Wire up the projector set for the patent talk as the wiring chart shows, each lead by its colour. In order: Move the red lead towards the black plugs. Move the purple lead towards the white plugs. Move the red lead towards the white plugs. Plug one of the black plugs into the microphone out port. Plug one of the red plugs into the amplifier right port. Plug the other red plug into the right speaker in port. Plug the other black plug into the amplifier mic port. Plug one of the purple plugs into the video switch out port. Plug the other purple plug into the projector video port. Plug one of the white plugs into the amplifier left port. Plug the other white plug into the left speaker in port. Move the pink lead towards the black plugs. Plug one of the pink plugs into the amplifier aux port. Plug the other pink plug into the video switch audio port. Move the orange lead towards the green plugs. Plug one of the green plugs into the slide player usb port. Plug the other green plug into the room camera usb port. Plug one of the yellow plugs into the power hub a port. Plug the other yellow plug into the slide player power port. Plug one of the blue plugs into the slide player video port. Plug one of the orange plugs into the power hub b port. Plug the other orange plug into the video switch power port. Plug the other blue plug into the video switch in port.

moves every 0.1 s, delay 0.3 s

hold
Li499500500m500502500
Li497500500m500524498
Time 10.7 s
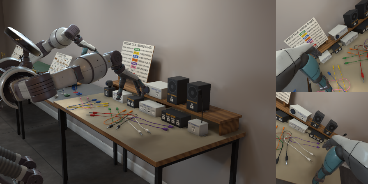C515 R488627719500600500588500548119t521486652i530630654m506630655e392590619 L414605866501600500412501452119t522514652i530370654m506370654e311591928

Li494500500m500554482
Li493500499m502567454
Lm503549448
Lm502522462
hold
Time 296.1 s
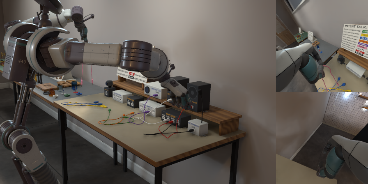C515 R556631668521597515558500419020t524530633i525586635m509554593e498549577 L407572877520598505524500403000t523452634i528436636m509444578e291546844

hold
hold
hold
hold
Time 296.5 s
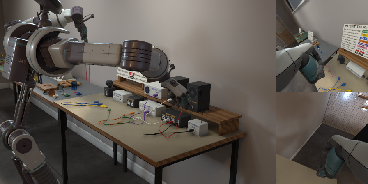C515 R556631668521597515558500419020t524530633i525586635m509554593e498549577 L407572877520598505524500403000t523452634i528436636m509444578e291546844

hold
hold
hold
hold
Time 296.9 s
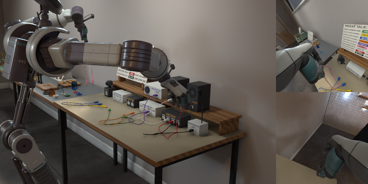C515 R556631668521597515558500419020t524530633i525586635m509554593e498549577 L407572877520598505524500403000t523452634i528436636m509444578e291546844

hold
hold
hold
hold
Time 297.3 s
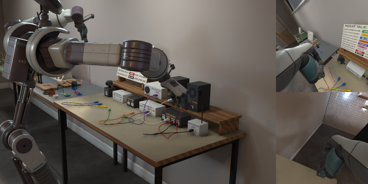C515 R556631668521597515558500419020t524530633i525586635m509554593e498549577 L407572877520598505524500403000t523452634i528436636m509444578e291546844

hold
hold
hold
hold
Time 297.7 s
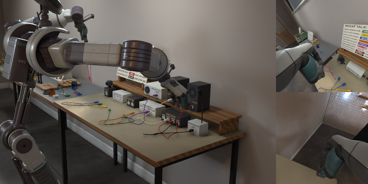C515 R556631668521597515558500419020t524530633i525586635m509554593e498549577 L407572877520598505524500403000t523452634i528436636m509444578e291546844

hold
hold
hold
hold
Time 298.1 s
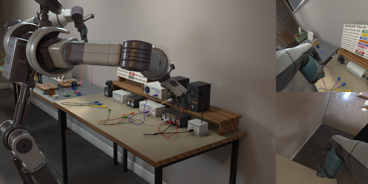C515 R556631668521597515558500419020t524530633i525586635m509554593e498549577 L407572877520598505524500403000t523452634i528436636m509444578e291546844

hold
hold
hold
hold
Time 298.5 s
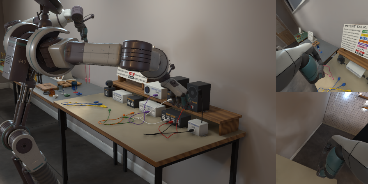C515 R556631668521597515558500419020t524530633i525586635m509554593e498549577 L407572877520598505524500403000t523452634i528436636m509444578e291546844

hold
hold
hold
hold
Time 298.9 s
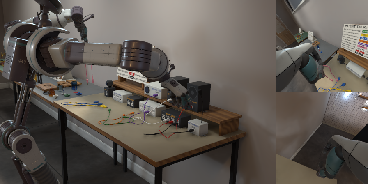C515 R556631668521597515558500419020t524530633i525586635m509554593e498549577 L407572877520598505524500403000t523452634i528436636m509444578e291546844

hold
hold
hold
hold
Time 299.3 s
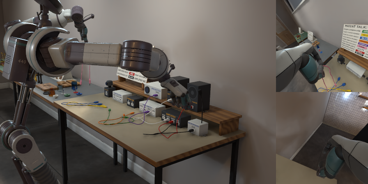C515 R556631668521597515558500419020t524530633i525586635m509554593e498549577 L407572877520598505524500403000t523452634i528436636m509444578e291546844

hold
hold
hold
hold
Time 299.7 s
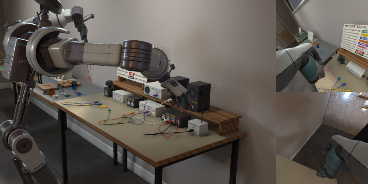C515 R556631668521597515558500419020t524530633i525586635m509554593e498549577 L407572877520598505524500403000t523452634i528436636m509444578e291546844

hold
hold
hold
hold
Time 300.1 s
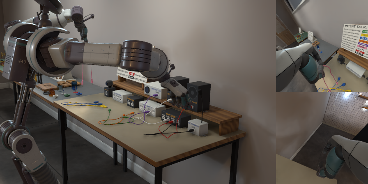C515 R556631668521597515558500419020t524530633i525586635m509554593e498549577 L407572877520598505524500403000t523452634i528436636m509444578e291546844

hold
hold
hold
hold
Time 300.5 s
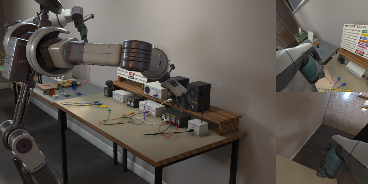C515 R556631668521597515558500419020t524530633i525586635m509554593e498549577 L407572877520598505524500403000t523452634i528436636m509444578e291546844

hold
L503500495
L507501489
L515502479
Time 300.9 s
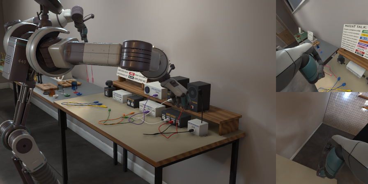C515 R556631668521597515558500419020t524530633i525586635m509554593e498549577 L407572877520598505524500403000t523452634i528436636m509444578e291546844

L522502469
L530503458500501500500
L534504451e538480511
L536505448
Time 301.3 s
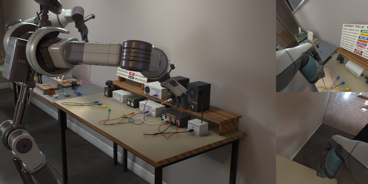C515 R556630668521597515558500419020t524530633i525586635m509554593e498549577 L411572871520598505524500403000t523452634i528436636m509444578e296544846

L537503447t504484491i504516489
L537505447t504481489i504518487
L537504447t505478487i505521485e558476506
L537504447t505476485i505523482e556461500
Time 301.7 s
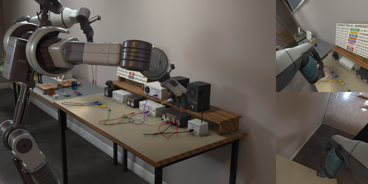C515 R556630668521597515558500419020t524530633i525586635m509554593e498549577 L424574852521598505524500403000t523452634i528436636m509444578e312536851

L537503446500501500500t506474483i506525480e557444491
Re500498500 L536503446t506473482i506526479e558434481
L536502447e560443478
L535506448e563461479
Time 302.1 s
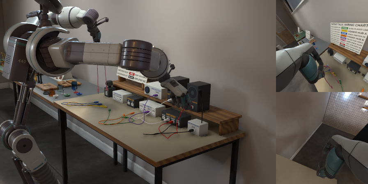C515 R556631669521597515558500419020t524530633i525586635m509554593e498549577 L439576830521598505524500403000t523451633i528436636m509444578e336522851

L537504448e563463474
L537503448499501500500e563465469
L537503447e563476470
L536504446e562488472
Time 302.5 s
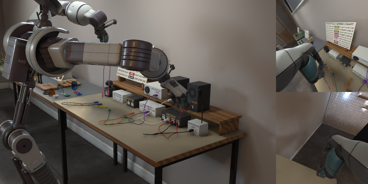C515 R556631668521597515558500419020t524530633i525586635m509554593e498549577 L453577809521598506523501403000t523451633i528436636m509444578e361502841

L536504447e561492469
L536506447499501500500e555480459
L535509448e552479454
L532517451
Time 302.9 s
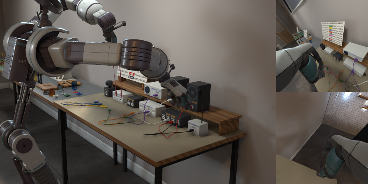C515 R556631668521597515558500419020t524530633i525586635m509554593e498548577 L468579788520598505523501403000t523451633i528436636m509444578e386495829

L526531455500501500500
L518543466
L511548476e538531490
L505555481499502499500
